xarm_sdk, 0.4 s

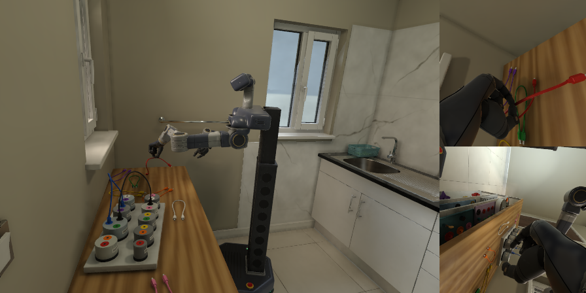R 351 -171 979, 60 58 -54, -70 72 0, 18, tips 15 24 124, 15 70 125, 6 44 74, -10 41 66, -21 39 60. L 610 -36 981, 19 20 -96, -76 65 -1, 0, tips 17 -43 107, 18 -56 109, 6 -45 63, -10 -43 56, -22 -42 51. Base. Camera 105 1485 1504, 5 -96 -26, -100 -7 6
right.set_servo_cartesian([351.1, -170.8, 979.5, 179.8, 57.0, -136.1])
right.set_gripper_position(159)
right.move_thumb(15.2, 23.9, 124.0)
right.move_index(14.8, 70.2, 125.1)
right.move_middle(6.4, 43.6, 74.3)
right.move_ring(-9.7, 40.6, 65.9)
right.move_little(-21.4, 39.3, 59.7)
left.set_servo_cartesian([610.4, -35.9, 981.3, -179.4, 16.0, -130.6])
left.set_gripper_position(0)
left.move_thumb(17.2, -42.5, 107.3)
left.move_index(18.4, -56.3, 109.1)
left.move_middle(6.1, -44.6, 62.6)
left.move_ring(-10.5, -42.6, 56.0)
left.move_little(-22.1, -41.9, 51.0)
base.move(0.0, 0.0, 0.0)

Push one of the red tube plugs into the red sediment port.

right.set_servo_cartesian([351.2, -170.5, 979.8, 179.9, 56.9, -136.0])
right.set_gripper_position(158)
right.move_thumb(15.0, 24.0, 124.0)
right.move_index(14.6, 69.9, 125.0)
right.move_middle(6.4, 43.7, 74.4)
right.move_ring(-9.7, 40.6, 66.0)
right.move_little(-21.2, 38.7, 58.9)
left.set_servo_cartesian([604.4, -37.9, 1041.4, -179.6, 19.4, -158.1])
left.move_thumb(23.1, -67.9, 84.5)
left.move_index(24.4, -30.8, 87.8)
left.move_middle(6.1, -44.6, 63.0)
left.move_ring(-10.7, -42.8, 55.8)
left.move_little(-21.7, -42.0, 51.1)
base.move(0.0, 0.1, 0.0)
